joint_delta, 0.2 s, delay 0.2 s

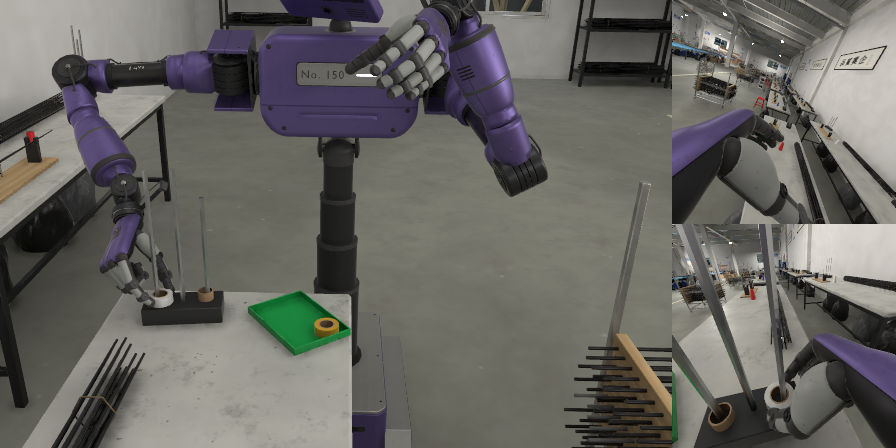R joints 76 91 -117 125 -9 -20 139, 571 -496 79, 23 57 -79, 93 -37 0, 35, tips 26 39 217, 26 124 219, 11 75 117, -17 71 105, -37 71 95. L joints 68 17 -22 123 42 -98 92, 733 66 735, 30 -81 -51, -95 -28 -11, 168, tips 26 18 216, 37 -182 218, 7 -183 219, -22 -184 213, -49 -181 180. Torso joints 542. Camera 2173 21 978, -92 -1 -39, -2 100 1

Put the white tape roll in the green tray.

R507530524521593509408485t501516497i502484497m500502493r500502494l499502494 L500500501501500499500500
